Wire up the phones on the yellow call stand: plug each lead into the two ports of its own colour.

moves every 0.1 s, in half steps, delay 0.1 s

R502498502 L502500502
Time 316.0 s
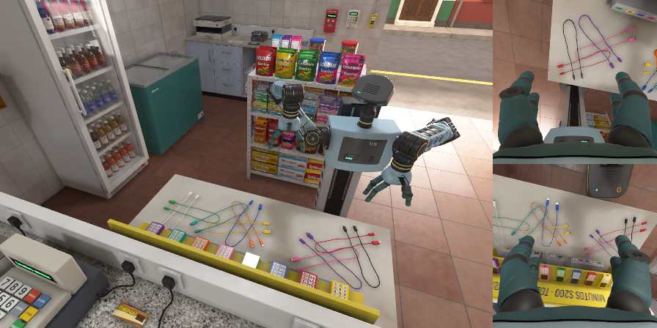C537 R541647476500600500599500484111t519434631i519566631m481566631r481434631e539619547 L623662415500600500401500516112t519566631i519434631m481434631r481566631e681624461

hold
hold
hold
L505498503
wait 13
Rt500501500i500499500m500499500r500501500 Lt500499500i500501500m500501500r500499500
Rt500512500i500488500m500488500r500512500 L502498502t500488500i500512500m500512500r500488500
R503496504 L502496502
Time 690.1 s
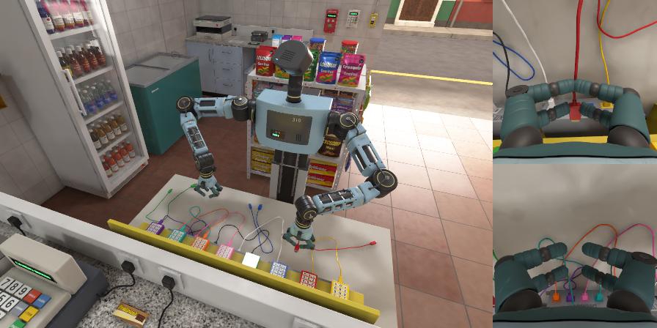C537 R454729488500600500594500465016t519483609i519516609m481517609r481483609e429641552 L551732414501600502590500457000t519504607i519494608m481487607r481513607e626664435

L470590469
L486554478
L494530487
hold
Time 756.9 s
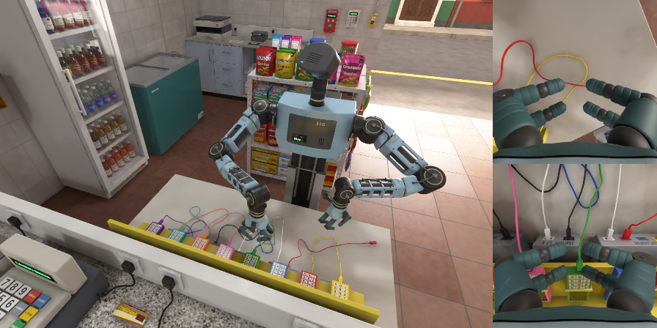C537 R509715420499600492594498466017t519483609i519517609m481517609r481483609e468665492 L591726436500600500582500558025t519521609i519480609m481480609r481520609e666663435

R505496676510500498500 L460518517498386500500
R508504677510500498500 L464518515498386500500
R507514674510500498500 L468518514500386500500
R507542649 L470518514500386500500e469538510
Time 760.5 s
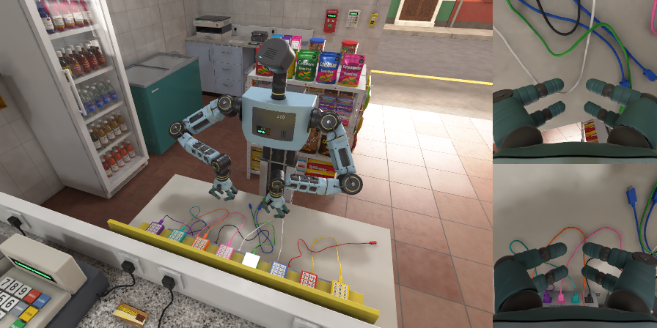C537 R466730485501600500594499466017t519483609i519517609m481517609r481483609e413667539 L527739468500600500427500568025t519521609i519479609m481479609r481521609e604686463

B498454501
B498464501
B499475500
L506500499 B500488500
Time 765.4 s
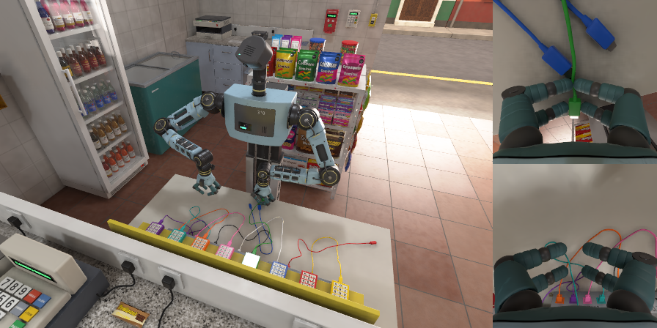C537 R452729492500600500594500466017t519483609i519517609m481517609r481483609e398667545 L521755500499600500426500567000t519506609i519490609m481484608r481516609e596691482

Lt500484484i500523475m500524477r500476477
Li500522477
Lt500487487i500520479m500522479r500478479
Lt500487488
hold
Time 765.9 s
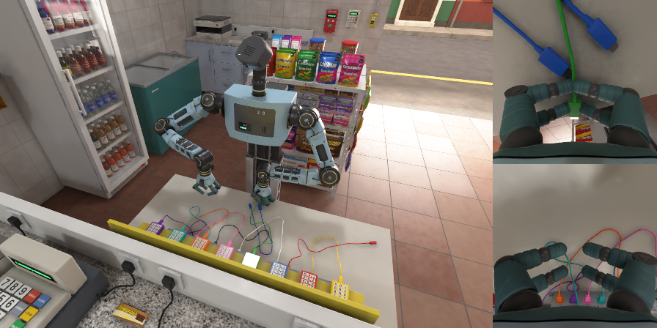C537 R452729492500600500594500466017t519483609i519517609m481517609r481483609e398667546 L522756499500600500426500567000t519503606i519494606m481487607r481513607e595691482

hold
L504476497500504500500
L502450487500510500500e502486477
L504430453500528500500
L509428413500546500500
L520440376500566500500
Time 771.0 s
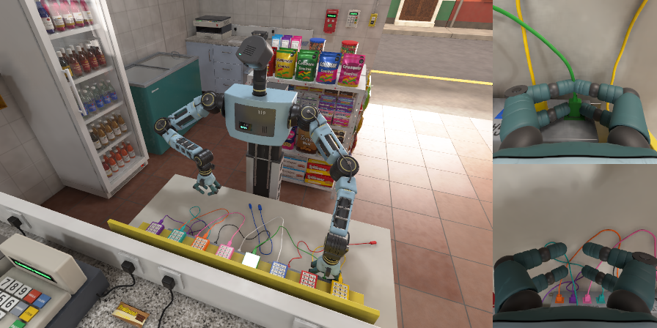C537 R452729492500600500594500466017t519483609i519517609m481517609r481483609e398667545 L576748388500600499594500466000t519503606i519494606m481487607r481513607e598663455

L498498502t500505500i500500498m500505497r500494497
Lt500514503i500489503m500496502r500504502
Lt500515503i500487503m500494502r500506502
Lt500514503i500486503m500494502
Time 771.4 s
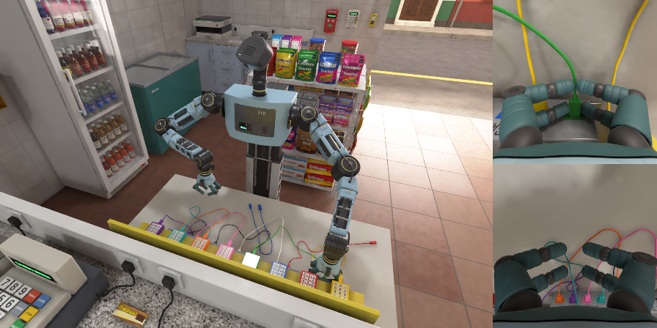C537 R452729491500600500594500466017t519483609i519517609m481517609r481483609e398667546 L576748388500600499594500466011t519514608i519487608m481484608r481516608e598663455

Lt500505501i500493501r500504501
Li500498500m500499501r500503501
Lt500498500m500499501
L504496509
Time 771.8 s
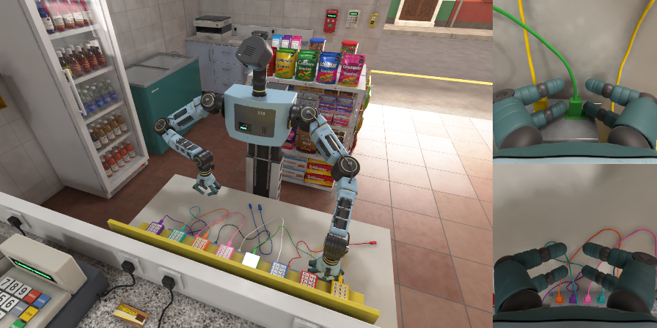C537 R452729491500600500594500466017t519483609i519517609m481517609r481483609e398667546 L576748388500600500594500466023t519519609i519481609m481481609r481520609e598663455

L505494517t500502500i500498500m500497500r500503500
L509490529t500502500i500498500
L513488536t500506500i500495500m500495500r500506500
L518486545m500496500r500506500
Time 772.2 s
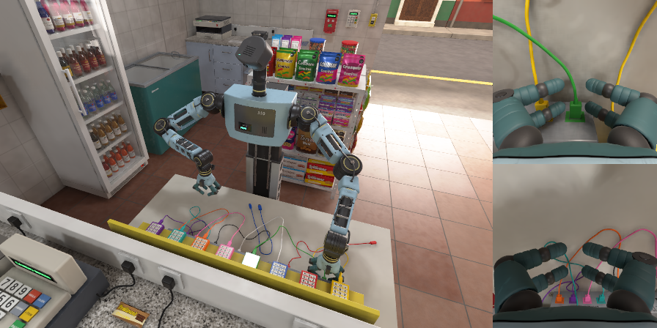C537 R452729491500600500594500466017t519483609i519517609m481517609r481483609e398667546 L577747392500600499594500466027t519521609i519479609m481478609r481523610e603661458

L519486549t500504501i500495501m500496501
L520488553t500503501m500497501r500502501
L521490557t500503503i500496503m500496503r500502503
L521492557r500503503
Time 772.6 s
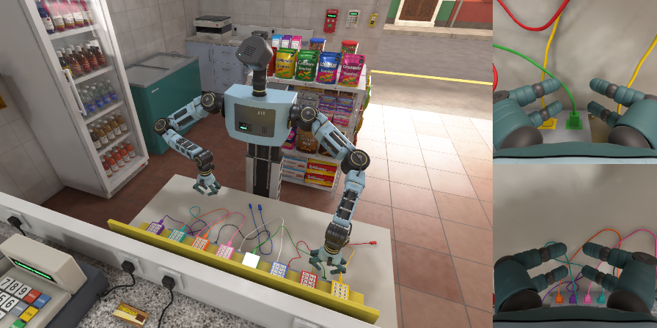C537 R452729491500600500594500466017t519483609i519517609m481517609r481483609e398667546 L580746398500600499594500466035t519526610i519475610m481475610r481526610e609659461

L520494555t500504504i500496504m500496504r500504504
L519494551t500505504i500495504m500495504r500505504
L516490546
L515480540
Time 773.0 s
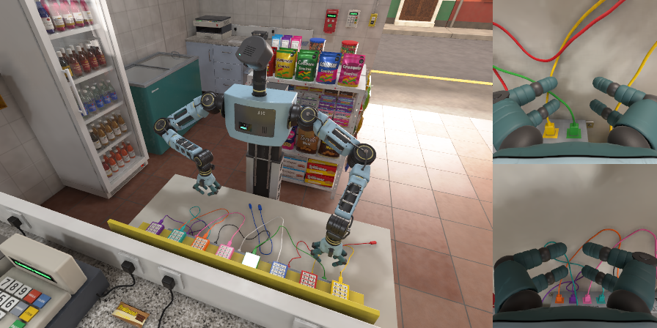C537 R452729491500600500594500466017t519483609i519517609m481517609r481483609e398667546 L583745407500600499594500466045t519531615i519470614m481470614r481530615e617656466

L512468534
L512446530
L509426527
L508408523
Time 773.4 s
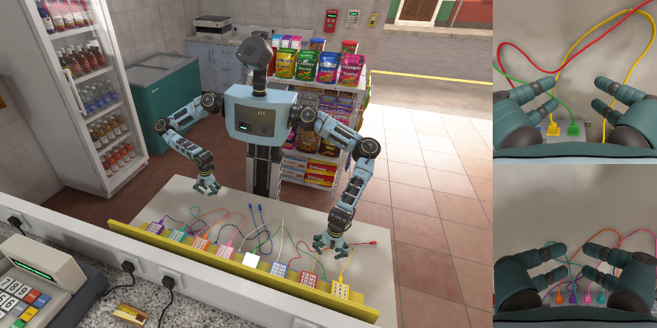C537 R452729491500600500594500466017t519483609i519517609m481517609r481483609e398667546 L586738413500600499594500466048t519532616i519468615m481468616r481532616e623649472

L506404519
L504428513
hold
hold
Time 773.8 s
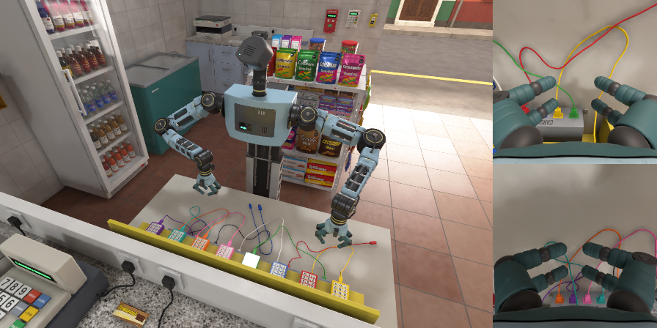C537 R452729492500600500594500466017t519483609i519517609m481517609r481483609e398667546 L586725415500600499594500466048t519532616i519468615m481468616r481532616e627643475

hold
hold
L498498502
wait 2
L498498502
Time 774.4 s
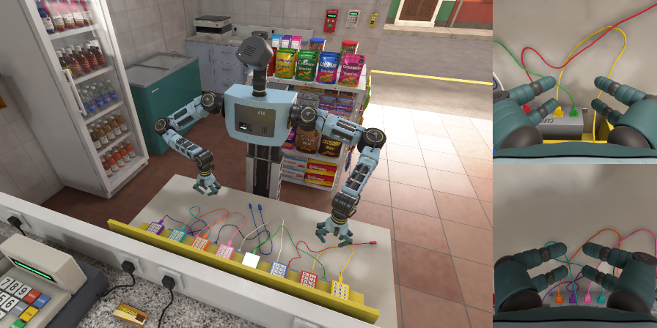C537 R452729491500600500594500466017t519483609i519517609m481517609r481483609e398667546 L586725415500600500594500466048t519532616i519468615m481468616r481532616e627643475

L498498502
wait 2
L480500522500484500500t500490494i500510494m500509494r500490494
L457506544500462500500
L430510572500430500500t500491494m500509494r500491494
L410514587500406500500t500500499i500501499m500502499r500499499
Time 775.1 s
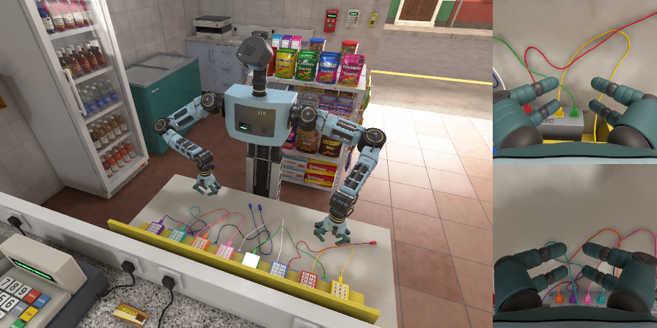C537 R452729491500600500594500466017t519483609i519517609m481517609r481483609e398667546 L582725419500600500597500477032t519524611i519476611m481475611r481524611e627643476

L401516593500388502500t500491494i500513492m500514492r500487492
L399516592500380502500t500496498i500506497m500506497r500494497
L403516583500376502500t500492495i500512493m500511493r500488493e480528477
L408514576502374502500t500503502i500496502m500495502r500504502e475532472
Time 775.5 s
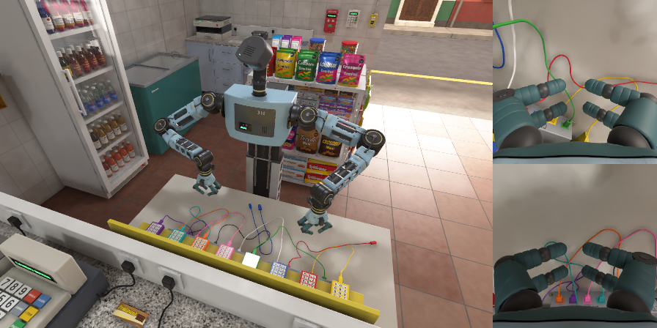C537 R452729491500600500594500466017t519483609i519517609m481517609r481483609e398667546 L567728433500600499593500537017t519518607i519484606m481484606r481516606e625647474

L415514568500374502500i500494503m500495503
L418514566500374502500i500493504
L424514563500374502500
L428512560500374502500
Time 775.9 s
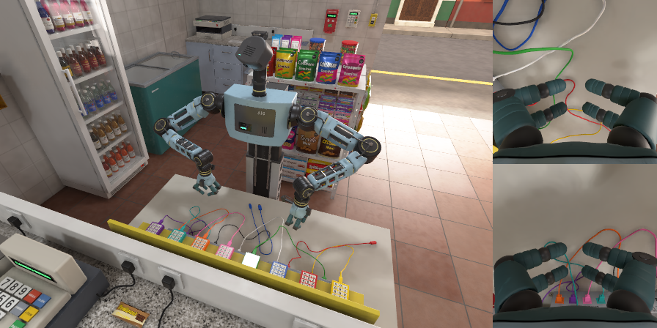C537 R452729491500600500594500466017t519483609i519517609m481517609r481483609e398667546 L553731444500600499547501588024t519520609i519480608m481481608r481519608e620653469

L431512557500374500500
L435512558500374500500
L438514560500374500500
L438514562500374502500
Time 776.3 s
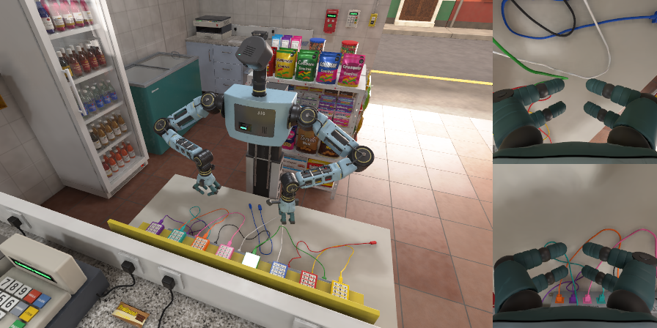C537 R452729491500600500594500466017t519483609i519517609m481517609r481483609e398667546 L542733453501600500479501598025t519521609i519480609m481480609r481520609e614662467

L439514566500374502500e455560498
L441514570500376502500e450560503
L445514569500386500500
L451514566498400500500
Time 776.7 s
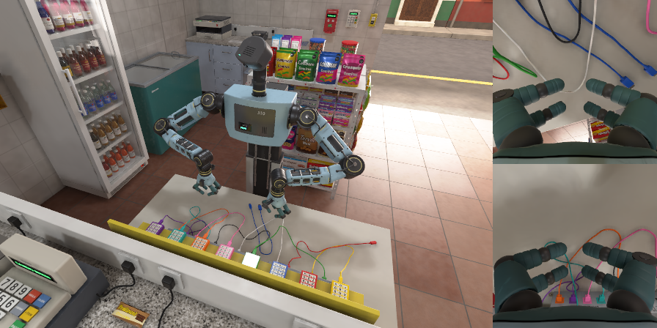C537 R452729491500600500594500466017t519483609i519517609m481517609r481483609e398667546 L532735464500600500421500561025t519521609i519480609m481480609r481520609e606672467

L449516566498412500500e454594561
L446526571498418502500e443634634
L445540577500420502500e429650702
L461552566500434500500e433618703
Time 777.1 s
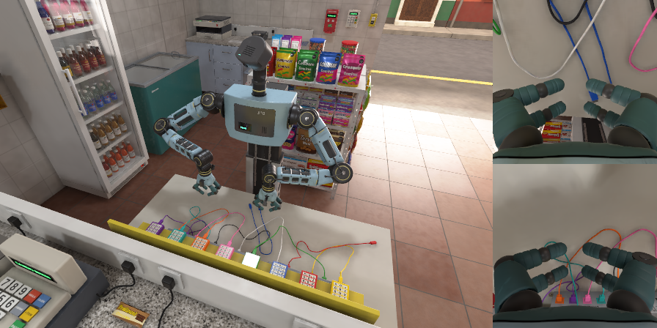C537 R452730491500600500594500466017t519483609i519517609m481517609r481483609e398667546 L522739475499600500401499516025t519521609i519480609m481480609r481520609e597691483

L478558547e451568655
L492548524e470530593
L497532509498496498500e485512550
Le492506526
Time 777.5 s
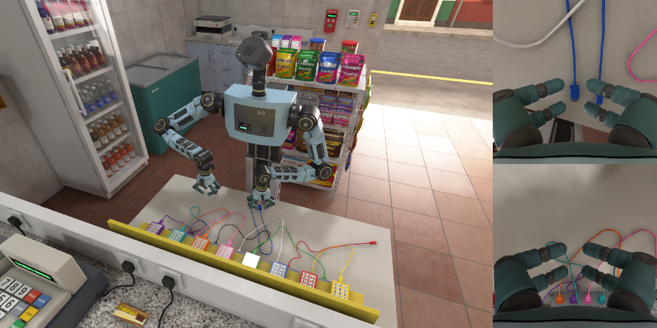C537 R451729492500600500594500466017t519483609i519517609m481517609r481483609e398667545 L518747482500600500400500492025t519521609i519480609m481480609r481520609e591700504

L502506502
hold
hold
L502500502500500500500
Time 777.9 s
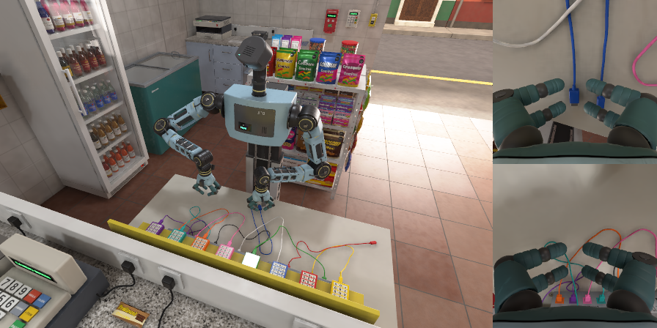C537 R452729491500600500594500466017t519483609i519517609m481517609r481483609e398667545 L518748482500600500400500492025t519521609i519480609m481480609r481520609e590700505

hold
L502502500
L503510495500498500500
L503522491e495502515
L503532493500496502500e491504530
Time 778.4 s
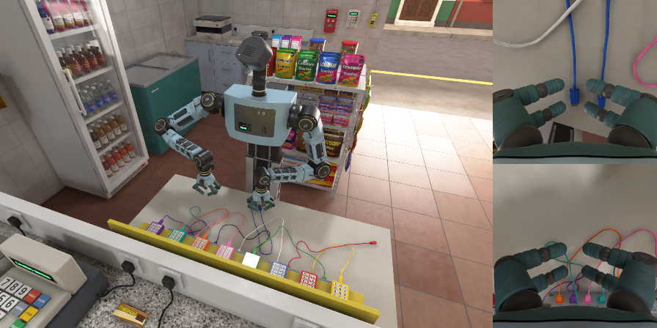C537 R452729491500600500594500466017t519483609i519517609m481517609r481483609e398667546 L518749482500600500400500492025t519521609i519480609m481480609r481520609e590700506

L503538495e487506539
L504532499e488504537
L502524500500498500500e487504529
L502514502e488502525
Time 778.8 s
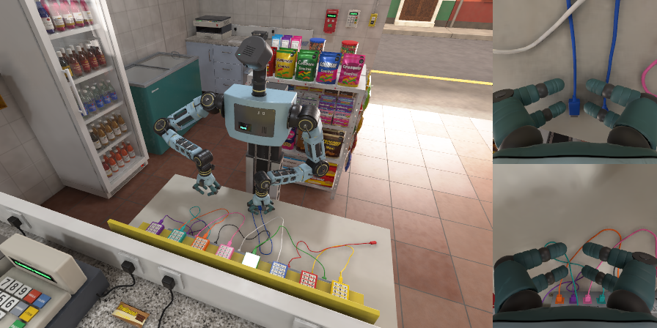C537 R452729492500600500594500466017t519483609i519517609m481517609r481483609e398667546 L518755481500600500400500490025t519521609i519480609m481480609r481520609e588701512

Le489502520
L502508502t500496501i500504501m500504501r500496501
hold
Lt500496501i500504501m500504501r500496501
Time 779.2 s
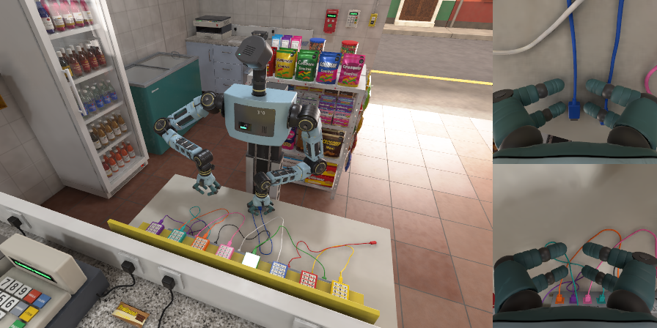C537 R451730492500600500594500466017t519483609i519517609m481517609r481483609e398667545 L518755481500600500401500490021t519519608i519481608m481481608r481519608e587701514

Lt500496501i500504501m500504501r500496501
Lt500496501i500504501m500504501r500496501
Lt500496501i500504501m500500501r500500501
Lt500496501i500504501
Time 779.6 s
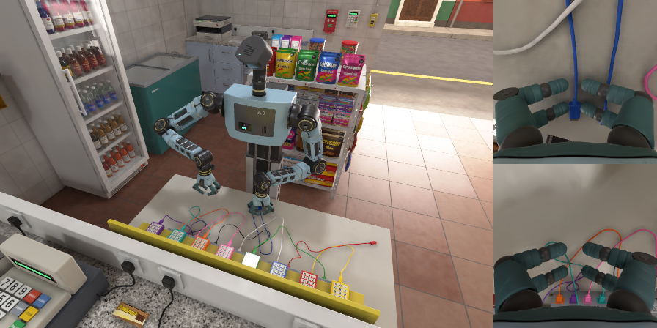C537 R451730492500600500594500466017t519483609i519517609m481517609r481483609e398667545 L518755481500600500401500490011t519513609i519486608m481485609r481515609e587701514

Lt500495500i500504500
Lt500496501i500504501
Lt500496501i500504501m500499501
Lt500496501i500504501r500501501
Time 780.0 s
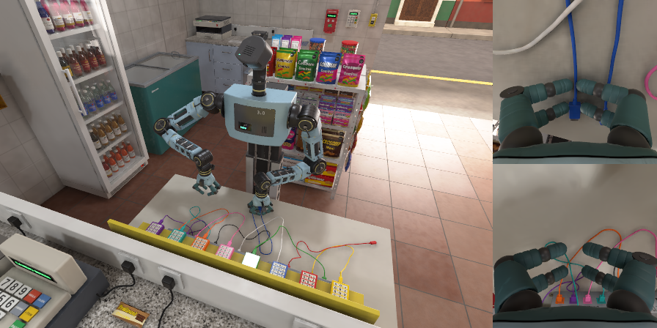C537 R451730492500600500594500466017t519483609i519517609m481517609r481483609e398667545 L518755481500600500401500490001t519508608i519491608m481485608r481515608e587701514

Lt500496501i500504501
Lt500496501i500504501
Lt500499501
Lt500496497i500507495m500507496r500493496
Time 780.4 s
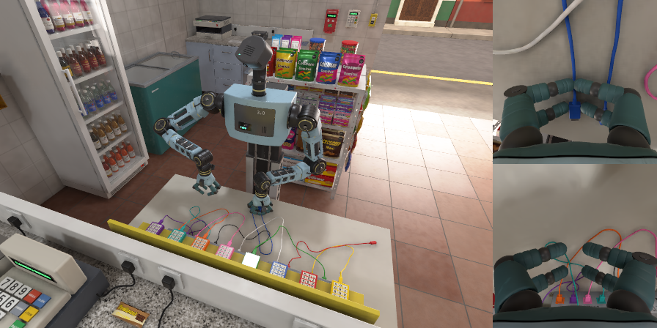C537 R451729492500600500594500466017t519483609i519517609m481517609r481483609e398667545 L518755481500600500401500490000t519506609i519492609m481484609r481516609e587701514

Lt500489490i500516485m500517487r500483487
Lt500484484i500522475m500524477r500476477
Li500522475m500523477r500477477
Li500522477m500522479r500478479
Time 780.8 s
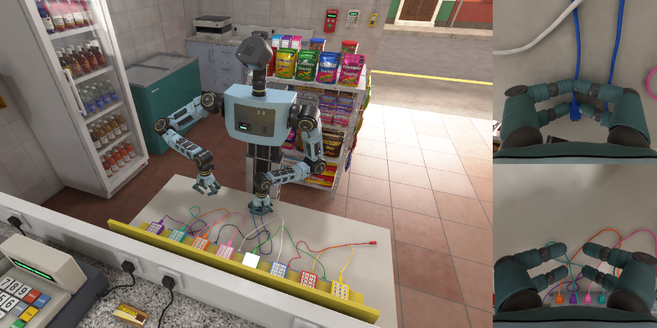C537 R451730492500600500594500466017t519483609i519517609m481517609r481483609e398667545 L518756481500600500401500490000t519504607i519494607m481487607r481513607e587701514

Li500521477
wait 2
R481498509 L502476500e494502509
R462498517 L500444500500502500500
R451498521500500502500 L493400497502514500500
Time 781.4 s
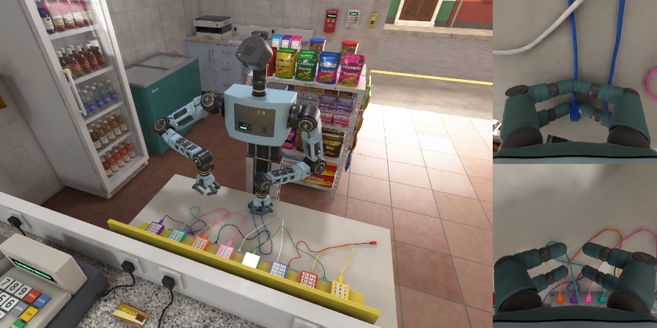C537 R449729492500600500594500466017t519483609i519517609m481517609r481483609e397665548 L518753480500600500401500490000t519504607i519494607m481487607r481513607e587701515

R453498521 L487374496504528499500
R466498514 L479372494504536501500e481502408
L480386491506540501500e505478335
R492500503 L486402492506540499500e517452292
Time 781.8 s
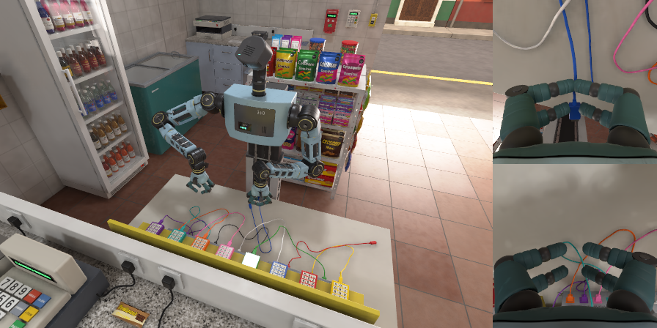C537 R442729495500600500594500466017t519483609i519517609m481517609r481483609e395661553 L515733480499600502400499506000t519504607i519494607m481487607r481513607e584702504

L490400492509544496500e507424279
L490382492511556496500e481394284
L486362492515568493500e455370299
L485348495515578491500e440352324
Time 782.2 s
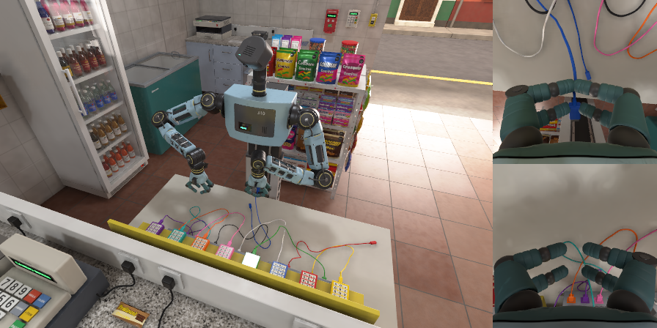C537 R442729495500600500594500466017t519483609i519517609m481517609r481483609e395661553 L512715478501600506406499535000t519504607i519494607m481487607r481513607e582688469

L487342494516584489500e429342356
L486340492516590487500e428330383
L488340490515594483500e425324410
L490342488515598481500e431310433
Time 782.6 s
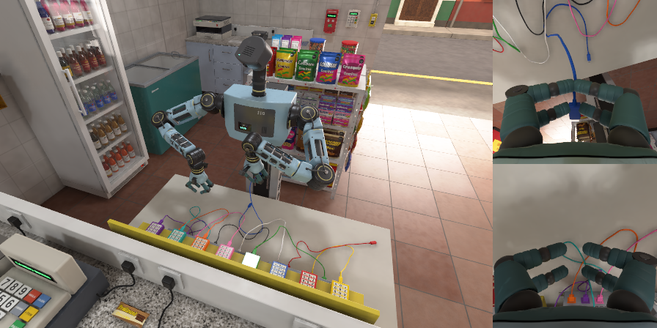C537 R442729495500600500594500466017t519483609i519517609m481517609r481483609e395661553 L510693477510599510429500570000t519504607i519494607m481487607r481513607e574669451

L494342487514602477500e436296459
L496342487511608474500e445280486
L499342484507612470500e454268516
L503344481503614469500e467262551
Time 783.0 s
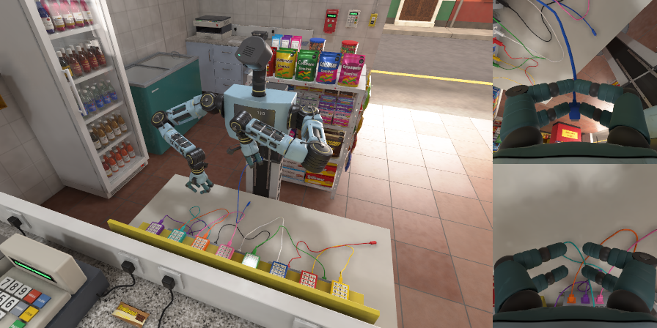C537 R442729495500600500594500466017t519483609i519517609m481517609r481483609e395661553 L509668474528596505480501598000t519504607i519494607m481487607r481513607e563637443

L507346481496618468500e486270582
L510346478492622469500e505290607
L512346475484628470500e525322617
L515346471479632473500e551360613
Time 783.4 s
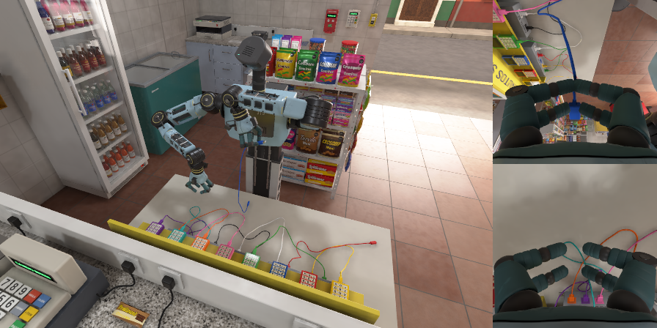C537 R442729495500600500594500466017t519483609i519517609m481517609r481483609e395661553 L509643470539590479545501589000t519504607i519494607m481487607r481513607e559600453

L517346469473634476500e581392609
L516348467470636481500e612422600
L516352465467638486500e632466566
L514354463464640492500e640512523
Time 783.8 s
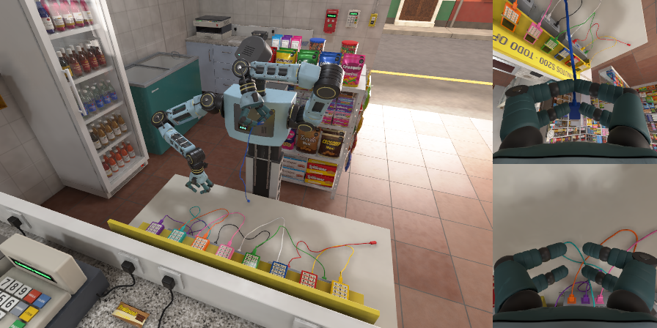C537 R442729495500600500594500466017t519483609i519517609m481517609r481483609e395661553 L511615463514579441597501524000t519504607i519494607m481487607r481513607e576578474

L513360461464640501500e642554485
L511362457463640509500e633586460
L509372458466632514500
L507388462471616518500
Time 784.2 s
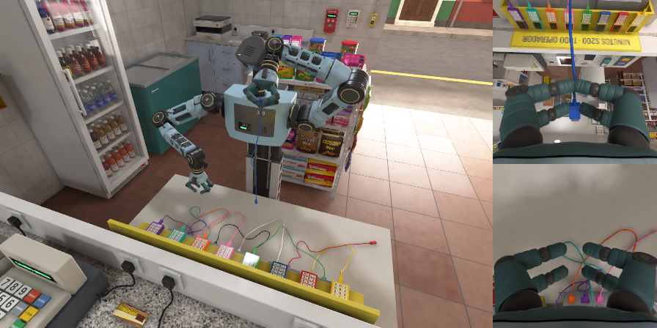C537 R442729495500600500594500466017t519483609i519517609m481517609r481483609e395661553 L510592457460566437586501448000t519504607i519494607m481487607r481513607e597588470

L507412470479590516500
L503442483486558511500
L501470492493532507500
L498488500
